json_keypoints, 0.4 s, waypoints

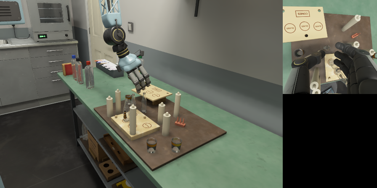R 610 -286 175, 30 -34 -89, -46 -87 17, 28, tips 0 -26 176, 30 25 178, 0 24 178, -30 25 178. Base. Camera -187 -835 550, 76 51 -40, 57 -82 2
{"arm": {"points": [574.6, -245.6, 281.9, 621.4, -265.4, 170.6, 599.5, -306.8, 178.9], "thumb": [0.0, -26.5, 176.2], "index": [30.3, 24.5, 178.2], "middle": [0.0, 24.4, 178.5], "ring": [-30.3, 24.5, 177.9]}, "base": [0.0, 0.0, 0.000]}

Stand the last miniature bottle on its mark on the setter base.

{"arm": {"points": [593.1, -256.1, 231.3, 639.9, -275.8, 120.0, 618.0, -317.2, 128.2], "thumb": [0.0, -26.4, 176.2], "index": [30.3, 25.2, 178.2], "middle": [0.0, 24.3, 178.6], "ring": [-30.3, 24.4, 178.0]}}
